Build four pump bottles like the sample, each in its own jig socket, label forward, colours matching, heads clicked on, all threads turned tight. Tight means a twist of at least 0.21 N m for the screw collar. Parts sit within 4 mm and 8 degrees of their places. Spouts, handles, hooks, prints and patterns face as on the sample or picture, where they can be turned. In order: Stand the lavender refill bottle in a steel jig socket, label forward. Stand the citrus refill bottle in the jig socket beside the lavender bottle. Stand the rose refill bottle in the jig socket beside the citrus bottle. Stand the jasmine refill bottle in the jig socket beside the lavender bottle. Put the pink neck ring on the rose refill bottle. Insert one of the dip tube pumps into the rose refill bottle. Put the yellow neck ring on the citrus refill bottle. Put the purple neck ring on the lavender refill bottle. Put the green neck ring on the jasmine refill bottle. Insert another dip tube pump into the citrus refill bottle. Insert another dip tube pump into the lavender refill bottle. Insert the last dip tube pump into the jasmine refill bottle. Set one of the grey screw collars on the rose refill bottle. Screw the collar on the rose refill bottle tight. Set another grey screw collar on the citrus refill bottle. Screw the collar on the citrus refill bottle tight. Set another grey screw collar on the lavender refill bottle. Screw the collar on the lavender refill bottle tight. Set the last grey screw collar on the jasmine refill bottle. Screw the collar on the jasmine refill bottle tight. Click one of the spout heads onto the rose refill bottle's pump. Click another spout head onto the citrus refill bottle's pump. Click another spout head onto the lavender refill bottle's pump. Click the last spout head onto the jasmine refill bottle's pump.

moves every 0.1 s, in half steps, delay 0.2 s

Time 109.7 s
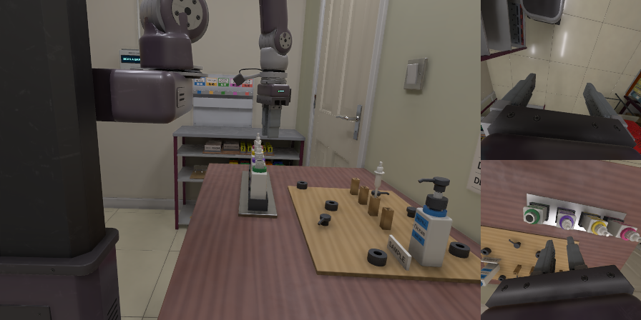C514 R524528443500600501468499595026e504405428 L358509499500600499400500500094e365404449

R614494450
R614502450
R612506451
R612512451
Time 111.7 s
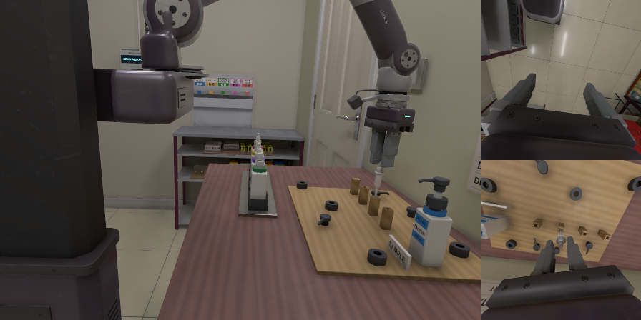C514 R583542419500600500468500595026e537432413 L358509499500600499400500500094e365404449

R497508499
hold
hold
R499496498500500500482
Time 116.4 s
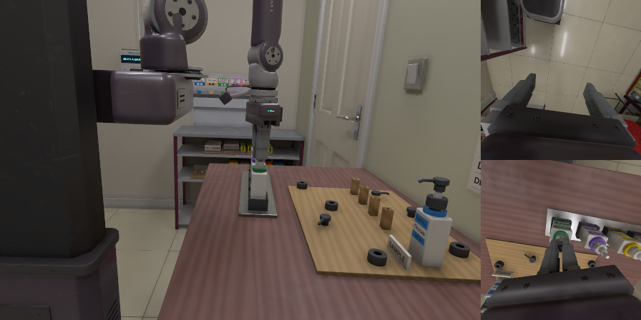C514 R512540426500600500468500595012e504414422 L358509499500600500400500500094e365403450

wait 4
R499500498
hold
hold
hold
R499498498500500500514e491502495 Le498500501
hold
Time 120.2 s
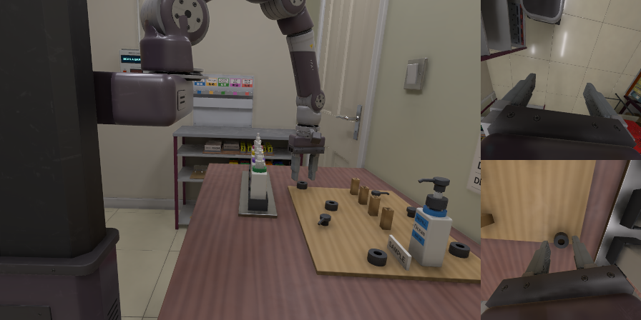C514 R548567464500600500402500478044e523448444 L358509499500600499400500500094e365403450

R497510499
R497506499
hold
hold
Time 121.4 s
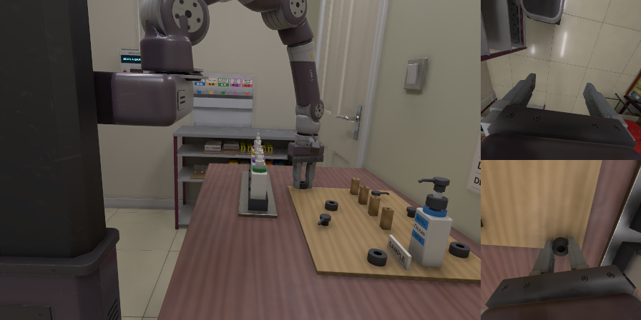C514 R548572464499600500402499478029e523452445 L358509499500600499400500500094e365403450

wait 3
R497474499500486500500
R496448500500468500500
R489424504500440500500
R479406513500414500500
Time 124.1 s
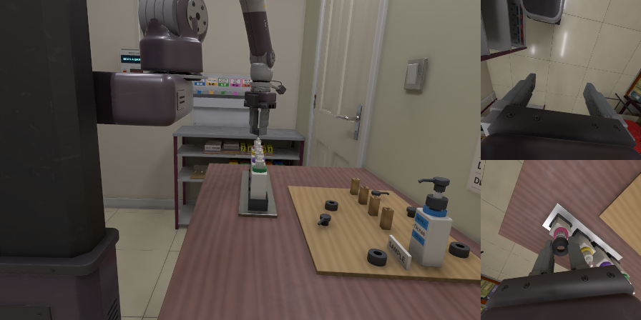C514 R515538490499600499572500430029e496425455 L358509499500600499400500500094e365403450

R499510496
R499508496
R499504498
hold
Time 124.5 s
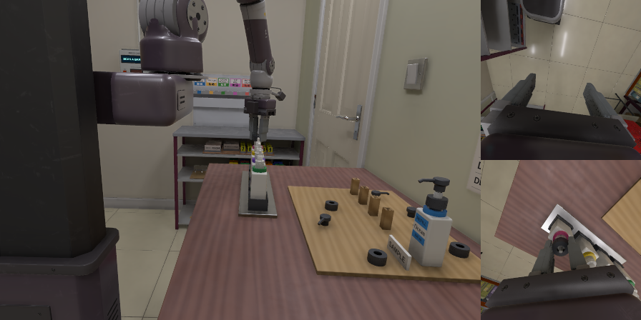C514 R515542490499600500572500430029e496427456 L358509499500600499400500500094e365403450

hold
hold
R499500498500512500500
R499504498500528500500
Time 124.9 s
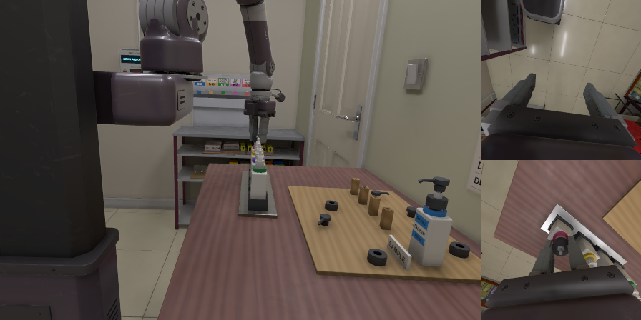C514 R515543490500600500571500430029e496427456 L358509499500600499400500500094e365403450

R499504498500560500500
R499500498500590500500
R499500498500604500500
R499500498500606500500
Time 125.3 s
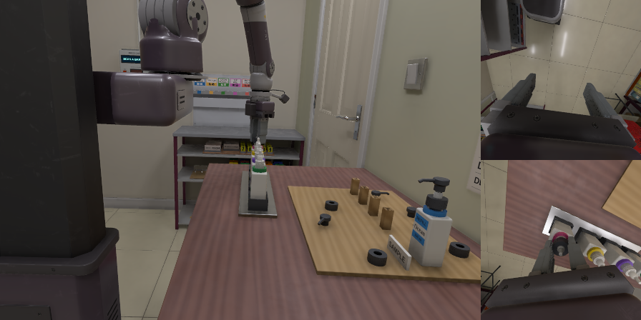C514 R515543490499600500527500404029e497428456 L358509499500600499400500500094e365403450

R499500498500606500500
R499500498500606500500
R499500498500606500500
R499500498500606500500
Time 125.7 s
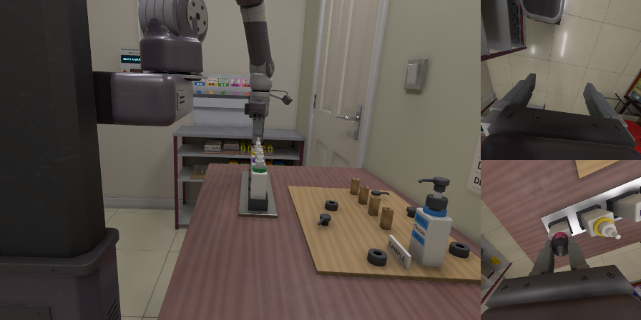C514 R515543490500600500459500409029e497428456 L358509499500600499400500500094e365403450

R499500498500606500500
R499500498500606500500
R499500498500606500500
R499500498500606500500
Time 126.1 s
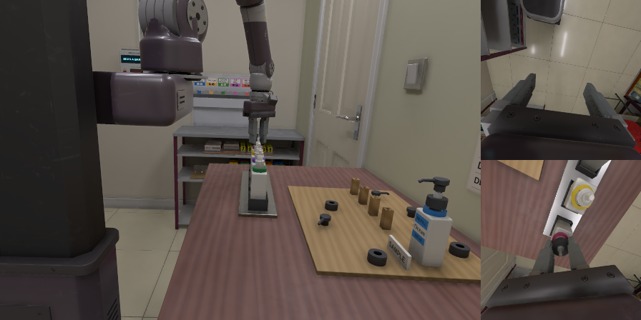C514 R515544490500600500403500475029e497428456 L358509499500600499400500500094e365403450

R499500498500606500500
R499500498500606500500
R501500497500606500500
R501500497500606500500
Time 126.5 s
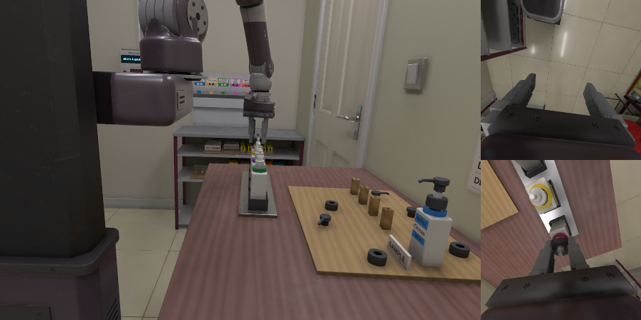C514 R515544490500600500414500552029e497428457 L358509499500600499400500500094e365403450

R499500498500606500500
R499500498500606500500
R499500498500606500500
R499500498500606500500
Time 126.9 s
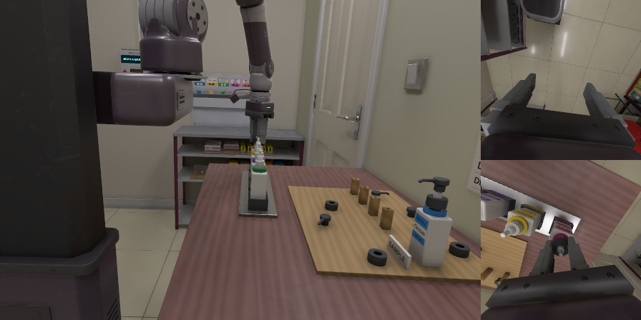C514 R515544490500600500477500597029e497428457 L358509499500600499400500500094e365403450

R499500498500608500500
R499500498500606500500
R501500497500606500500
R499500498500606500500
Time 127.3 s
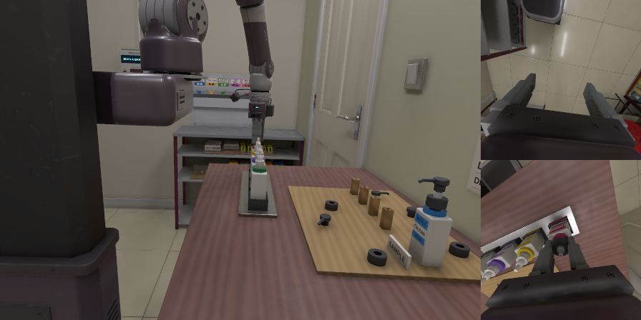C514 R515544490500600500545500589029e497428457 L358509499500600499400500500094e365403450

R499500498500606500500
R499500498500606500500
R499500498500606500500
R499500498500600500500
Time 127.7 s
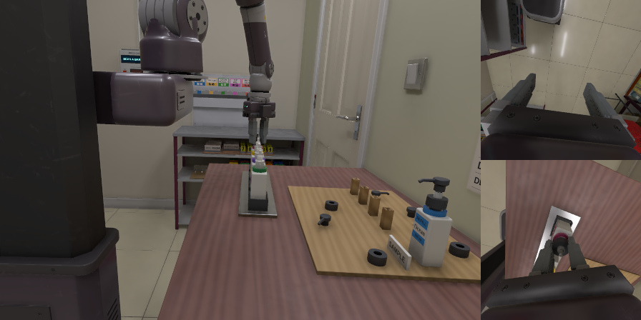C514 R515544490500600500598500521029e497428457 L358509499500600499400500500094e365403450

R499500498500576500500
R499500498500546500500
R499500498500522500500
hold
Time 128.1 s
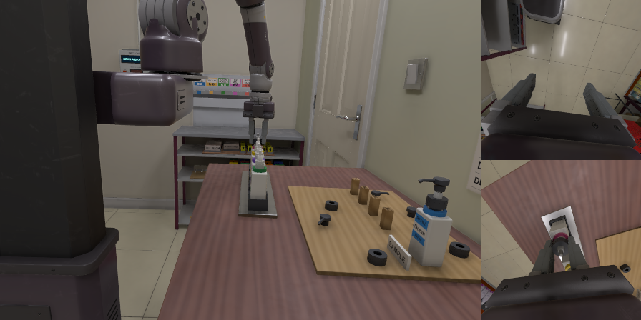C514 R515544490500600500596500472029e497428457 L358509499500600499400500500094e365403450

hold
R499500498500498500511
hold
hold
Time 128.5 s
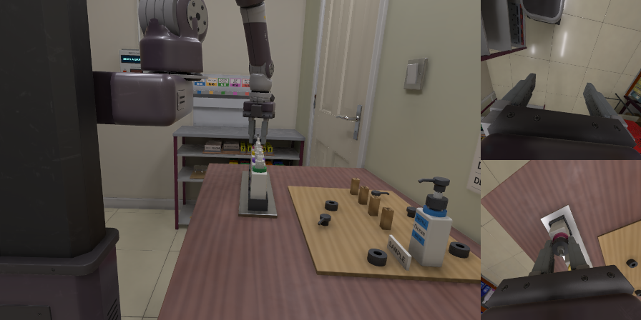C514 R515544490500600500596500471031e497428457 L358509499500600499400500500094e365403450

hold
R499498498502492499500
R499498498502452499500
R499496498500408500500
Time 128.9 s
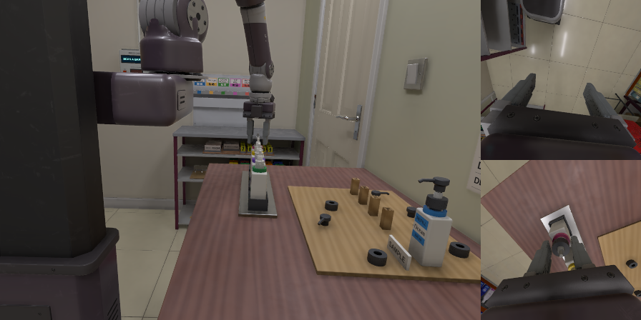C514 R515544490500600500598500478040e497428457 L358509499500600499400500500094e365403450

R499496498500386500500
R499498498500382500500
R499498498500384500500
R499498498500384500500
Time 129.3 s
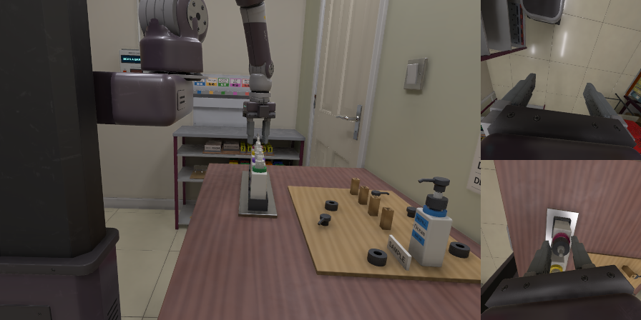C514 R515544490500600500587500549040e497428457 L358509499500600499400500500094e365403450

R499498498500384500500
R499498498500384500500
R499498498500384500500
R499498498500384500500
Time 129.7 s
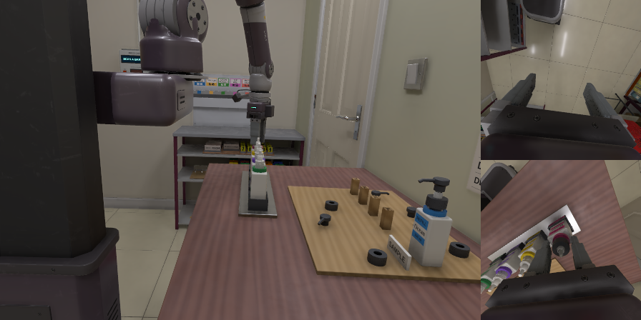C514 R515544490500600500508500600040e497428457 L358509499500600499400500500094e365403450

R499498498500382500500
R499498498500382500500e499506496 Le501500502
R499498498500384500500
R499498496500384500500
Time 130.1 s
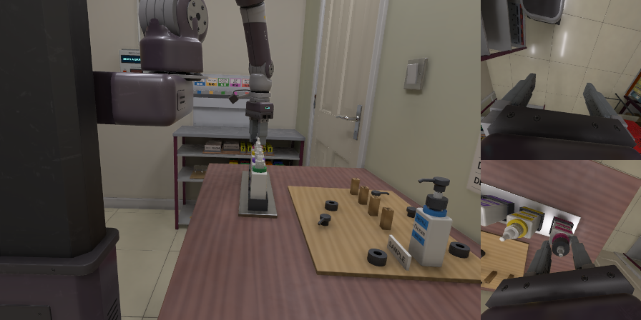C514 R515544490500600500428500570040e497428456 L358509499500600499400500500094e365403450

R499500496500382500500
R499500498500384500500
R499498498500384500500
R499498498500382500500
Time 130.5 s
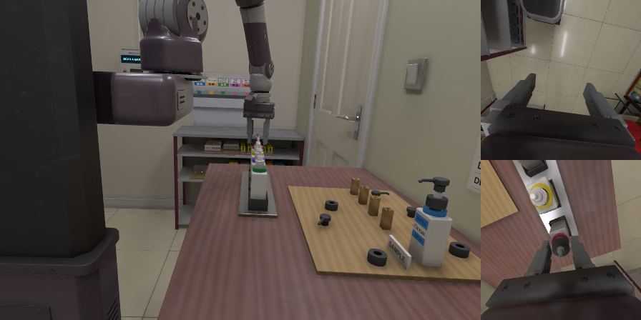C514 R515544490500600500400500501040e497428456 L358509499500600499400500500094e365403450

R499498498499384498500
R499498498499384498500
R499498498500384500500
R499498498500382500500
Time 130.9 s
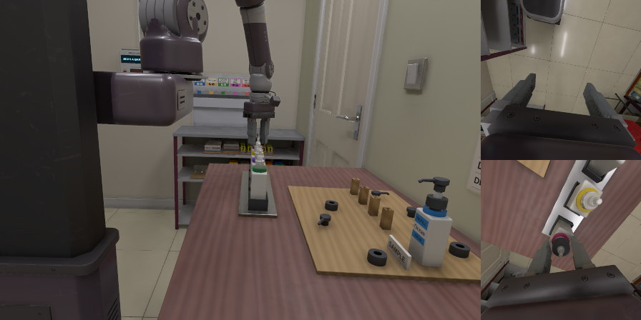C514 R515544490500600500435500424040e496428457 L358509499500600499400500500094e365403450

R499498498500384500500
R499498498500384500500
R499498498500382500500
R499498498502390499500
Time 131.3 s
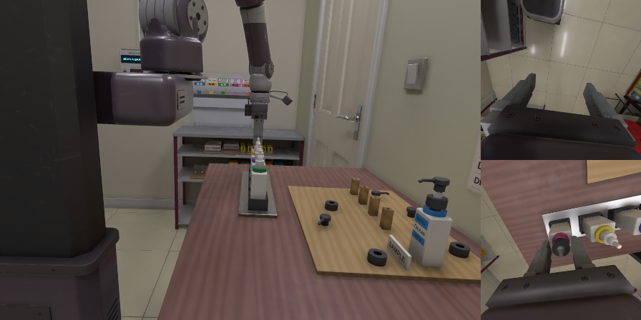C514 R515544490500600499518499402040e497428457 L358509499500600499400500500094e365403450

R499498498502420499500
R499498496500452500460
R499498498500478500500
hold
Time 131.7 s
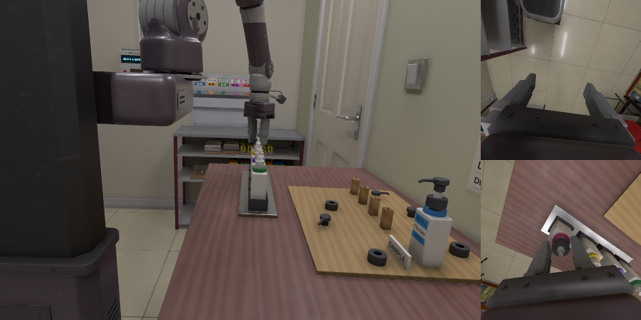C514 R515544490500600500571500430038e496428457 L358509499500600499400500500094e365403450

hold
hold
hold
R499498498500548500500
R499498498500598500500
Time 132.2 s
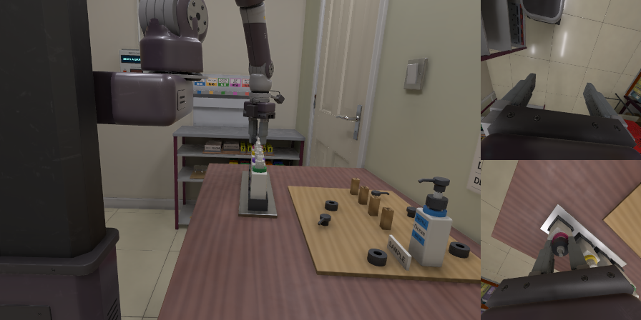C514 R515544490500600500573500432029e496428457 L358509499500600499400500500094e365403450

R499498498500616500500
R499498498500616500500
R499498498500618500500
R499498498502616499500
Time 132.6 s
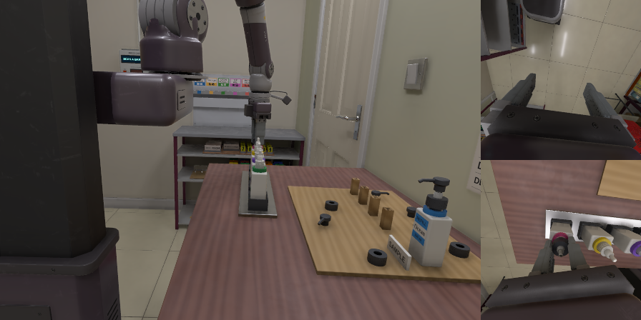C514 R515544490500600499503499400029e497428457 L358509499500600499400500500094e365403450

R499498498502616499500
R501498497500616500500
R501500497500618500500
R499500498500618500500
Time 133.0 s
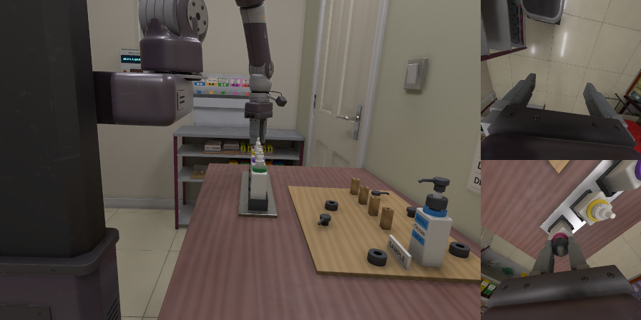C514 R515544490500600500418500442029e497428457 L358509499500600499400500500094e365403450

R499498498500618500500
R499498498500618500500
R501498497500616500500
R499500498500616500500
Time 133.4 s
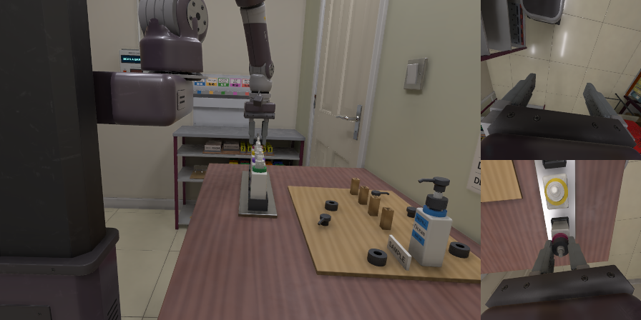C514 R515544490500600500404500526029e497428457 L358509499500600499400500500094e365403450

R499500498500616500500
R499498498499618498500
R499498496500618500500
R499498496500618500500
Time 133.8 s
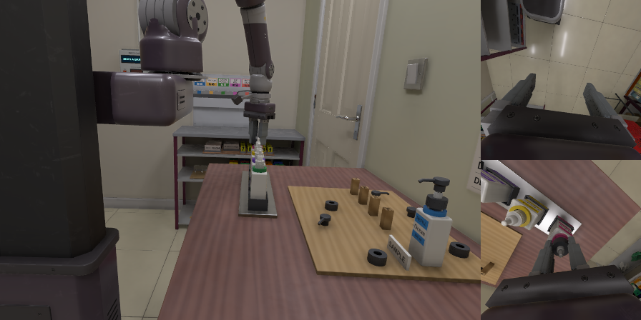C514 R515545490500600500448500586029e497428457 L358509499500600499400500500094e365403450

R501498497500618500500
R499498498500618500500
R499498498500618500500
R499500496500616500500
